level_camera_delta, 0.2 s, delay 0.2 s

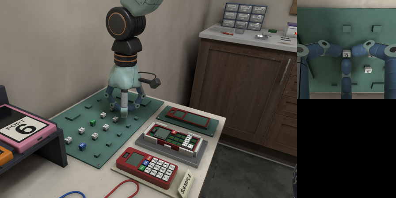R -49 334 548, 0 100 0, -83 0 -55, 20, tips 0 -18 133, 16 9 133, -16 9 133. Base. Camera 345, 3 46 89, 100 -6 0

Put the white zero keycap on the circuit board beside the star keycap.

R500499500500500500488t500507500i494497500m506497500 B500500500
